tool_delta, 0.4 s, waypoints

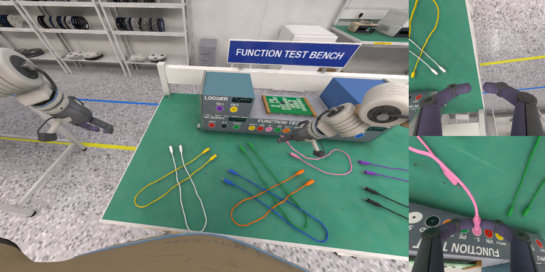R 335 456 360, -13 90 43, -96 -1 -27, 7, tips 0 -12 129, 0 12 130. L -335 339 305, 6 96 29, -98 0 20, 19, tips 0 18 130, 0 -17 130. Base. Camera 1383, 0 77 64, 100 0 0

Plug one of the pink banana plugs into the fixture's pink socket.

R493530534521497538493t500518488i500471476 L500501501500500500499t500500500i500500500 B500500500
